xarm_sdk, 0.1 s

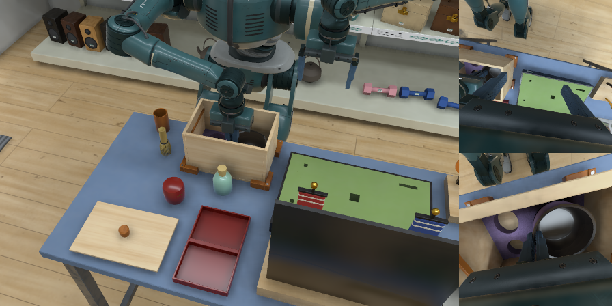R 383 76 828, 0 0 -100, -2 100 0, 6. L 280 291 1022, 0 0 -100, 0 100 0, 110. Base. Camera 1157 332 1666, -64 -22 -74, -31 95 -2
right.set_servo_cartesian([383.0, 76.1, 828.0, 179.8, 0.2, -178.7])
right.set_gripper_position(43)
left.set_servo_cartesian([280.4, 290.6, 1021.8, 180.0, 0.0, 180.0])
left.set_gripper_position(850)
base.move(0.0, 0.0, 0.0)

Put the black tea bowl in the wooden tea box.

right.set_servo_cartesian([383.0, 76.0, 824.0, 179.5, 0.2, -178.7])
right.set_gripper_position(2)
left.set_servo_cartesian([280.3, 290.5, 1021.9, 180.0, 0.0, 180.0])
base.move(-0.1, -0.1, 0.0)
